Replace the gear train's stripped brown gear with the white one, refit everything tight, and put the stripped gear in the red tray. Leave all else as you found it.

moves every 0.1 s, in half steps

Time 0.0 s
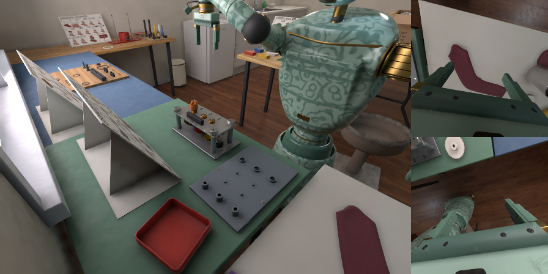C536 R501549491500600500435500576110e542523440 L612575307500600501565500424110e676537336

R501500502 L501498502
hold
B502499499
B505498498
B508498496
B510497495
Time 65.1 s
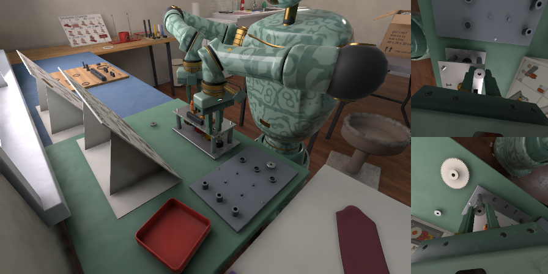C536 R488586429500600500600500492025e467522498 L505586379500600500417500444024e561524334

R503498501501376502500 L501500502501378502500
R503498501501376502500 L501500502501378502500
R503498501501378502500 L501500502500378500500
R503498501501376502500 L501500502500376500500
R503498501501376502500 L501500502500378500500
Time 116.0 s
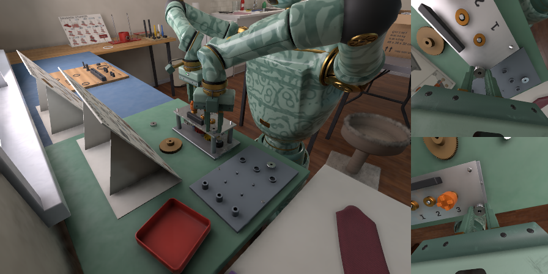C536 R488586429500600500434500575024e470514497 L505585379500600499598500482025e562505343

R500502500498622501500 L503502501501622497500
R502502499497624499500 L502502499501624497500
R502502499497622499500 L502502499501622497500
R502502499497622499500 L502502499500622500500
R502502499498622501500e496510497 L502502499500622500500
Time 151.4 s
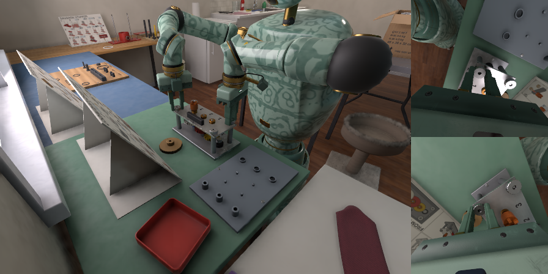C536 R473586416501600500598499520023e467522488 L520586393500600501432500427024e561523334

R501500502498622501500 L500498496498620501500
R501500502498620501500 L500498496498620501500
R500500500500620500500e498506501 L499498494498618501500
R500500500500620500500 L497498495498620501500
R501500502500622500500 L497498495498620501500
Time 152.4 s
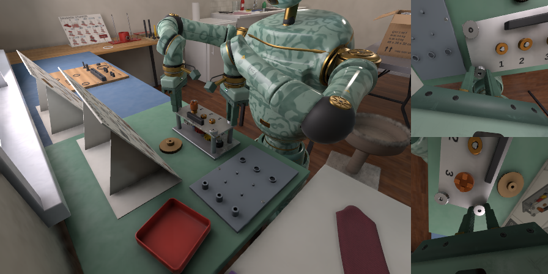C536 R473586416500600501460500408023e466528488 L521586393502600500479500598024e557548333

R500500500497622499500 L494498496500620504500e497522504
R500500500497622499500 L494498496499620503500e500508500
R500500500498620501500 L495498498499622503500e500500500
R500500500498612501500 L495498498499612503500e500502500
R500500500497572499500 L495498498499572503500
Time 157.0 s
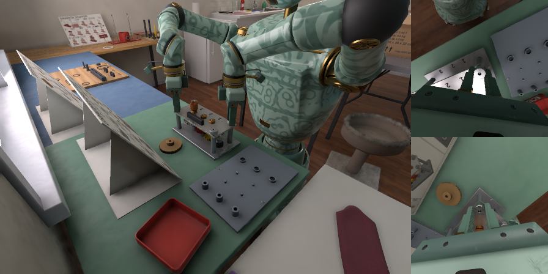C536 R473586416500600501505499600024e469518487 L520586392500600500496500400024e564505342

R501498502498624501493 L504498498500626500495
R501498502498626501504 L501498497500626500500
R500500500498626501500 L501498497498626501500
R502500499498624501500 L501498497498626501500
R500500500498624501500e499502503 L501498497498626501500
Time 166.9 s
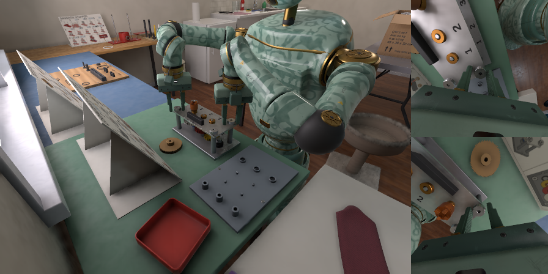C536 R473587416500600500405500470033e465533488 L520587392500600500598500520033e557553334

R504498503500376500500 L504498503500376500500e506452490
R501498502501376502500 L503498501500376500500
R500498500501376502500 L501498502503378501500
R503498501500378500500 L501498502501378502500
R503498501500378500500 L503498501500378500500
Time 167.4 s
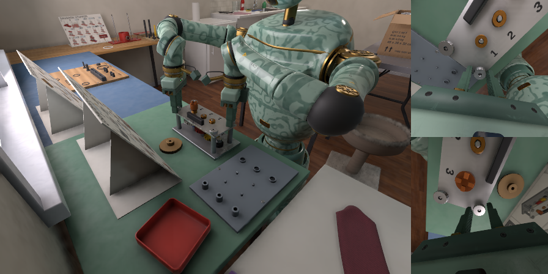C536 R473586416500600500485500401033e466528488 L520587392500600500525500597033e558540332

R501498502501376502500 L503498501500376500500e508456498
R500498500501376502500 L500498500501378502500
R500498500503374501500 L503500501501378502500
R501500502502376499500 L503498501500378500500
R501498502500378500500 L501498502502378499500
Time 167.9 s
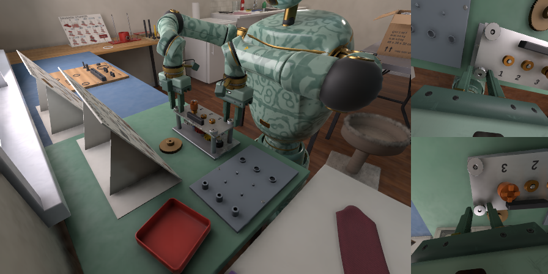C536 R473586416500600501576501435033e467524488 L520587392500600500432500573033e560528333

R503498501500376500500 L500498500503376501500
R502498499500376500500 L502498499500376500500
R502498499500376500500 L503498501500378500500
R500498500500376500500 L501498502500378500500
R501500502501376502500 L501500502500378500500
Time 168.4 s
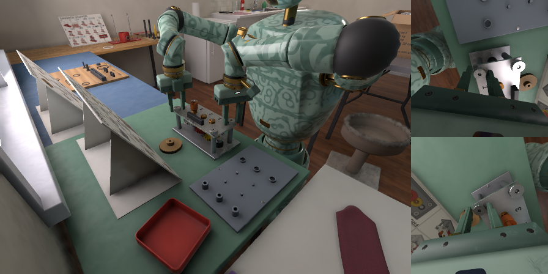C536 R473586416500600500587500550033e468521488 L520587392500600500408500460033e562514337

R501500502501378502500 L503500501500378500500
R501498502500376500500 L503498501500376500500
R500498500502376499500 L503498501500376500500
R500498500501376502500 L500498500500378500500
R502498499501376502500 L500500500500378500500
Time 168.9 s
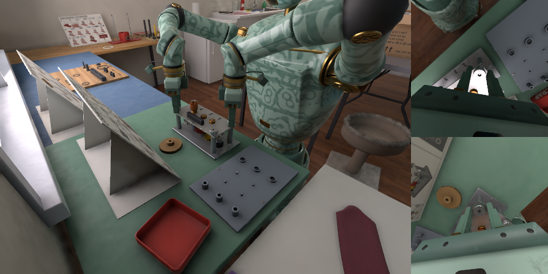C536 R473586416500600500493500600033e468519487 L520587392500600500496500400033e564501344

R501498502500394500487 L501498502501394502487e506472521
R501500502500476500500 L501498502501476502500
R501500502500568500500 L502498499500568500500
R501500502500614500500 L502498499500614500500
R501500502499624498493 L500498500500624500500
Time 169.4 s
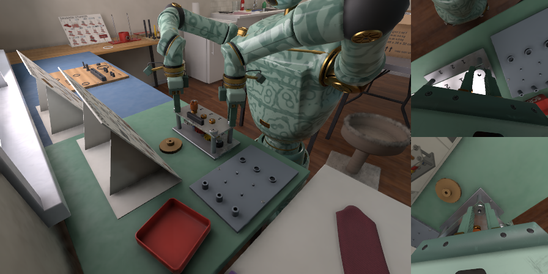C536 R473586416500600500482500598025e468519487 L520587392500600500506500400024e564504342

R501500502499626498504 L500498500500626500495
R501500502500626500500 L500498500500624500500
R501500502500624500500e499504498 L500498500500624500500
R501500502498622501500 L501498502500622500500
R501500502498622501500 L501498502500622500500
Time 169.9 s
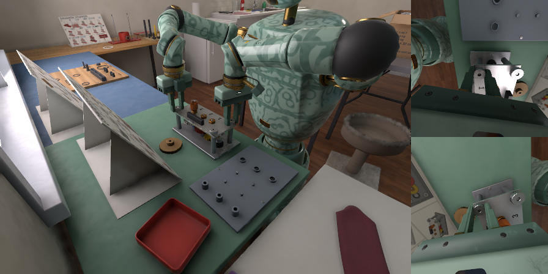C536 R473586416500600500587500549024e468521488 L520587392500600500408500462024e562518335

R501500502498624501500 L501498502500624500500
R500500500498624501500 L501498502500624500500
R500500500498624501500 L501498502500622500500
R500500500498624501500 L501498502500622500500
R500500500497624499500 L501498502500624500500
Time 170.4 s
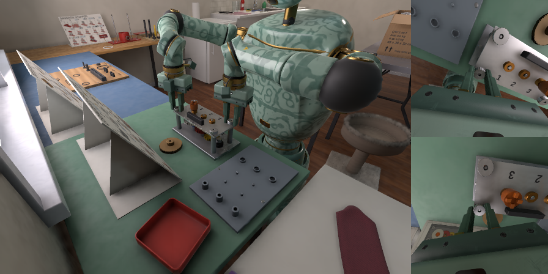C536 R473586416500600500582500443024e467524488 L520587392500600500425500566024e560531332

R501500502497624499500 L503498501500624500500
R501500502500624500500 L503498501500624500500
R501500502500624500500 L503498501500624500500
R500500500500624500500 L502498499500622500500e492554502
R501500502498624501500e496514502 L502498499498624501500
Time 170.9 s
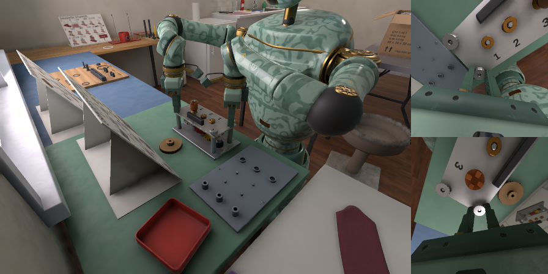C536 R473586416500600500496500400024e466529488 L520587393500600500516500599024e558544332

R501500502498624501500 L502498499498624501500
R501500502497624499500 L502498499498624501500
R501500502499624498500 L501498497498622501500e496532506
R501500502500624500500 L501498497498622501500
R500500500500616500500 L501498497498614501500
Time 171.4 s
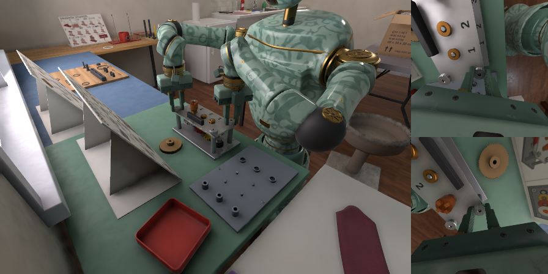C536 R473587416500600500404500471024e465533488 L520587393500600500598500518024e556554334

R501500502500574500500 L501498497498576501500
R501500502500528500500
hold
hold
L500500500500500500500
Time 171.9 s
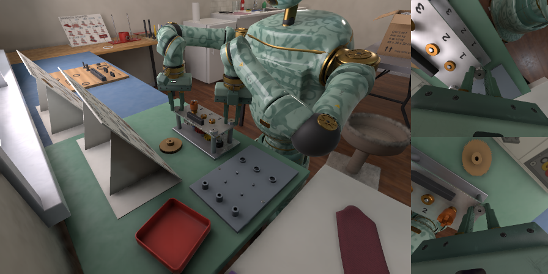C536 R473587416500600500400500504024e464535488 L520587393500600500599500484024e556558335

hold
hold
hold
R500500500500500500500 L500500500500500500500
hold
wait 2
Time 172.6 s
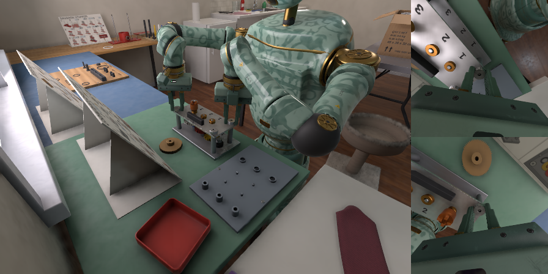C536 R473587416500600500400500504024e464535488 L520587393500600500598500483024e556558335

R500500500500492500510 L500500500500490500510
R501500502500450500508 L500498500500446500500
R501498502500404500500 L500498500500402500500
R503496501500382500500 L502496499500380500500
R502498499501376502500 L503498501501376502500e508454489
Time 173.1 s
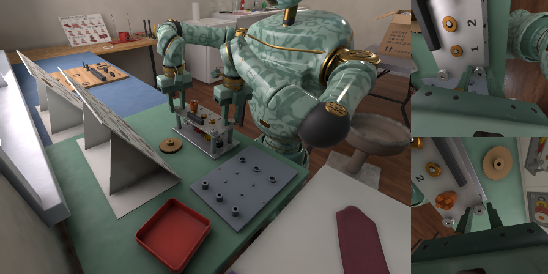C536 R473587416500600500419500441032e465532488 L520587392500600500587500550034e557550333

R500498500501376502500 L501498502501376502500
R500498500503376501500 L501498502501376502500
R500498500503376501500 L501498502502378499500
R503498501500378500500 L503498501502378499500
R503498501500376500500 L502498499500376500500e508458498
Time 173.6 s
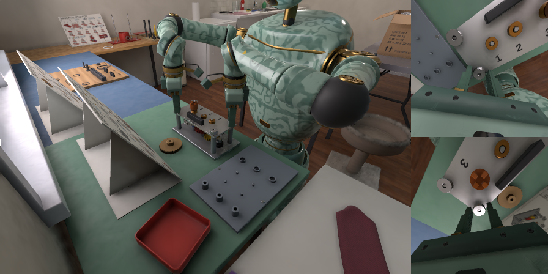C536 R473587416500600500519500402032e466527488 L520587392500600500492500600034e559537332

R501500502500376500500 L503498501500378500500
R500498500500378500500 L503500501501378502500
R500498500501378502500 L500498500501378502500
R501498502501376502500 L500498500500378500500
R503500501500376500500 L501498502500378500500
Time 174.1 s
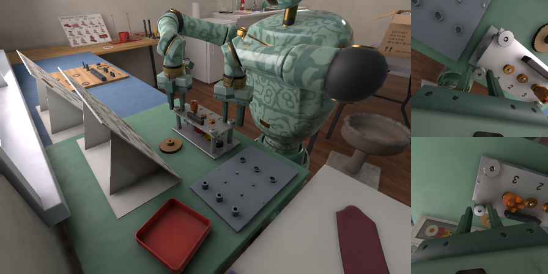C536 R473587416500600500597500474032e467524488 L520587392500600500407500537034e561525333

R502498499500378500500 L503498501500376500500
R500498500501378502500 L503498501500376500500
R501498502501376502500 L503498501500376500500
R501498502502374499500 L501500502500378500500
R500498500502376499500 L501500502501378502500
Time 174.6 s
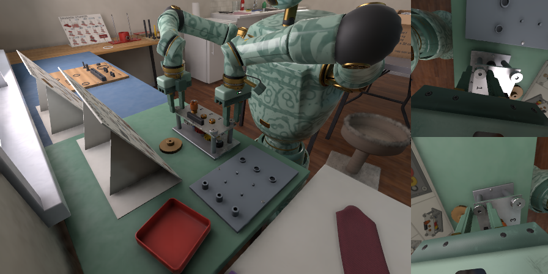C536 R473587416500600500574500568032e468521488 L520587393500600499419500441034e562512338

R502498499500376500500 L502498499501376502500
R503500501501378502500 L502498499500378500500
R501500502501378502500 L501498502500378500500
R500498500500376500500 L501498502500376500500
R500498500502392499480 L503498501501392502480e505478515
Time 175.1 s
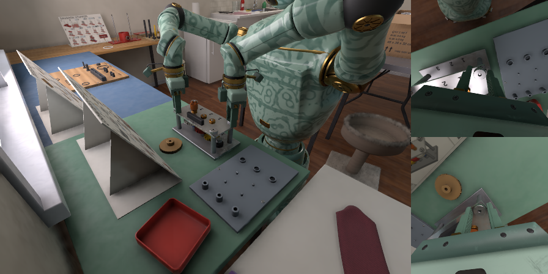C536 R473587416500600500461500592030e468519487 L520587393500600499528499404031e564498347

R501498502500474500500 L502498499501474502500
R503500501500562500500 L501500502502564499500
R501500502500608500500 L501500502500610500500
R501500502500618500500 L501500502500620500500
R503500501500620500500 L501500502500622500500
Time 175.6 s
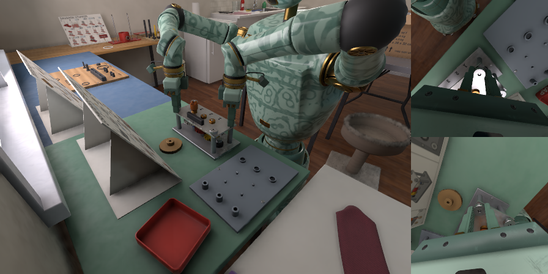C536 R473587416500600500524500597024e468519487 L520587392500600500466500406025e563507341

R502500499500620500500 L501500502500622500500
R502500499497618499500 L501498502500620500500
R502500499497618499500 L501498502500620500500
R500500500498618501500 L501498502499620498500
R500500500498618501500e499502503 L501498502499620498500
